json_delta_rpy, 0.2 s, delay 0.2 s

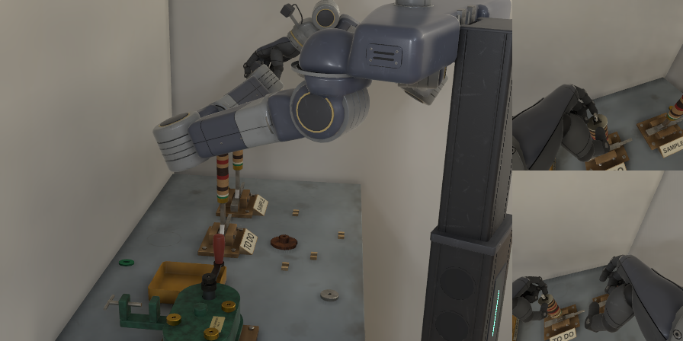R 506 -259 387, 11 49 -86, 97 -23 0, 24, tips 16 20 107, 17 74 107, 7 44 74, -10 40 66, -21 39 59. L 524 -130 267, 20 -46 -87, -92 -40 0, 13, tips 17 -26 106, 18 -65 108, 7 -44 66, -10 -41 59, -22 -41 54. Base. Camera -387 1197 782, 49 -80 -34, -85 -53 1

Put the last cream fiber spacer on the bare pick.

{"left": {"grip": 0.24, "thumb": {"thumb_x": -0.5, "thumb_y": 2.9, "thumb_z": -0.1}, "index": {"index_x": -0.5, "index_y": -4.9, "index_z": -0.1}, "middle": {"middle_x": 0.0, "middle_y": 0.4, "middle_z": 2.2}, "ring": {"ring_x": 0.1, "ring_y": 0.2, "ring_z": 1.5}, "little": {"little_x": -0.4, "little_y": -0.1, "little_z": 1.4}}}
